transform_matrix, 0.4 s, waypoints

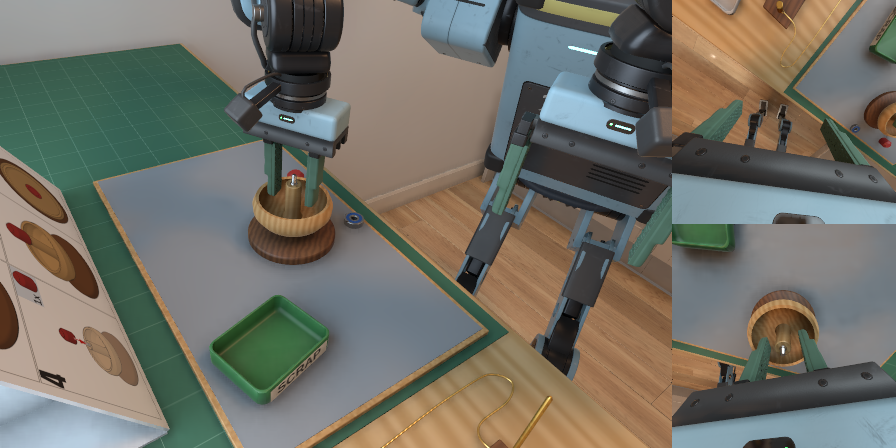R 500 -309 83, 1 0 -100, 15 -99 0, 40. L 502 -10 176, 0 0 -100, 0 -100 0, 110. Base. Camera 908 -41 426, -70 -35 -63, -51 86 9
right matrix: 0.988 0.154 0.006 0.500 0.154 -0.988 -0.001 -0.309 0.006 0.002 -1.000 0.083; gripper: 0.040
left matrix: 1.000 0.001 0.000 0.502 0.001 -1.000 0.000 -0.010 0.000 0.000 -1.000 0.176; gripper: 0.110
base: 0.000 0.000 0.000

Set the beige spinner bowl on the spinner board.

right matrix: 0.988 0.154 0.007 0.500 0.154 -0.988 -0.001 -0.309 0.007 0.002 -1.000 0.083; gripper: 0.000
